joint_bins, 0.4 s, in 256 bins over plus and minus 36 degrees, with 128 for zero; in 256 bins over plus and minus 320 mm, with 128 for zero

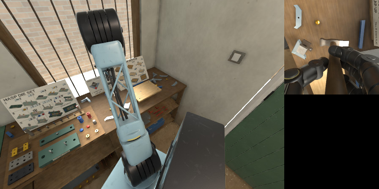R joints 32 26 -9 91 4 65 -3, 587 -431 287, -2 0 -100, 78 -63 -2, 19, tips 0 -16 176, 30 2 173, 0 26 180, -30 3 173. Torso joints 439. Base. Head -61 42. Camera -20 129 817, 36 -65 -67, -88 -48 0

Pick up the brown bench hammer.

127 137 128 138 128 111 127 7 128 128 128 128 128 128 128 128 128 128 128 128 128 128 128 128 128 128
